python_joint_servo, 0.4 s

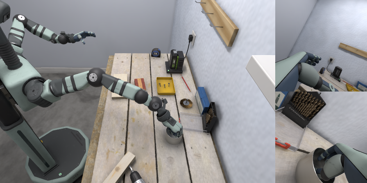R joints 117 32 -59 52 -14 -24 51, 450 -767 37, 4 -16 -99, 17 -97 16, 16, tips 13 18 104, 13 56 106, 5 37 58, -9 35 51. L joints 130 47 26 116 -43 13 -7, 542 81 190, 16 -98 -8, -95 -13 -28, 81, tips 13 10 103, 18 -89 104, 3 -89 105, -11 -90 102. Torso joints 607. Camera -17 -980 814, 49 51 -71, 72 -70 0
right.servo_j([2.043, 0.564, -1.033, 0.916, -0.242, -0.420, 0.886])
right.gripper.move(0.016)
right.move_thumb(0.013, 0.018, 0.104)
right.move_index(0.013, 0.056, 0.106)
right.move_middle(0.005, 0.037, 0.058)
right.move_ring(-0.009, 0.035, 0.051)
left.servo_j([2.276, 0.824, 0.448, 2.032, -0.758, 0.232, -0.121])
left.gripper.move(0.081)
left.move_thumb(0.013, 0.010, 0.103)
left.move_index(0.018, -0.089, 0.104)
left.move_middle(0.003, -0.089, 0.105)
left.move_ring(-0.011, -0.090, 0.102)
torso.move(0.607)

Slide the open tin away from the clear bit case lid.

right.servo_j([2.042, 0.563, -1.034, 0.917, -0.241, -0.419, 0.886])
right.gripper.move(0.033)
right.move_thumb(0.012, 0.006, 0.104)
right.move_index(0.012, 0.067, 0.106)
right.move_middle(0.005, 0.037, 0.057)
